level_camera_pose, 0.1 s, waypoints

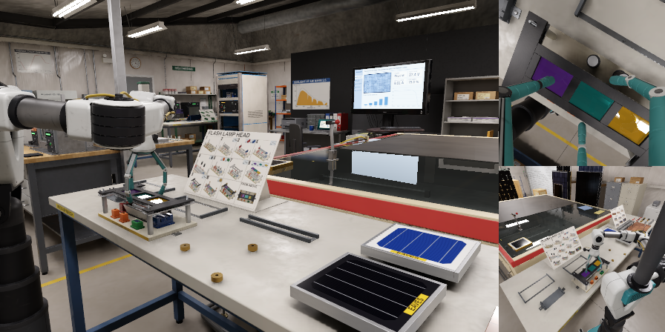R -363 281 1092, -12 98 12, 71 17 -68, 108, tips 0 -60 200, 53 31 200, -52 31 200. Base. Camera 374, 0 18 98, 100 2 0
R409570523488598512571517432108t500500500i500500500m500500500 B500500500

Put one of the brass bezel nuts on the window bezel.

R413565520488598512571517432102t500505500i495497500m504497500 B500500499
